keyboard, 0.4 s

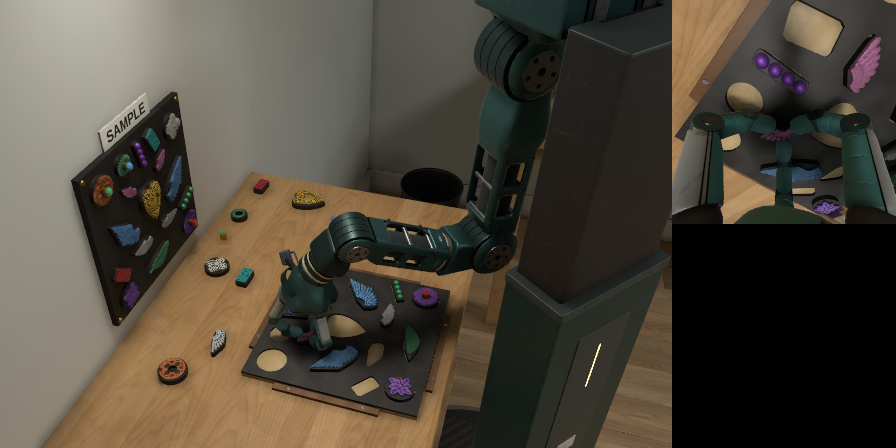R -49 895 835, -1 100 0, 100 1 -3, 20, tips 0 -19 136, 15 8 136, -17 10 136. Base. Camera 906, 0 61 79, 100 0 0

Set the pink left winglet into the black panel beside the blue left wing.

> z4 thumb 0 -6 2 index 3 3 1 middle -6 6 4
